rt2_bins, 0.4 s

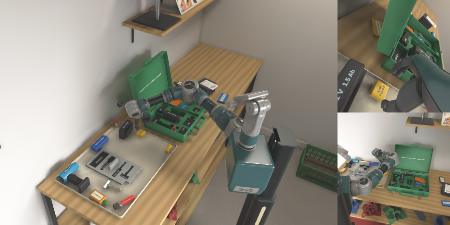R 559 -403 89, 0 0 -100, -43 -90 0, 59, tips 15 10 124, 24 84 125, 6 84 126, -10 40 66, -21 39 59. Base. Camera 384 950 1284, 1 -78 -62, -100 -7 7

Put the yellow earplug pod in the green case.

0 128 128 125 128 129 127 98 128 128 128 128 128 128 128 128 128 128 128 128 128 128 128 128 128 128
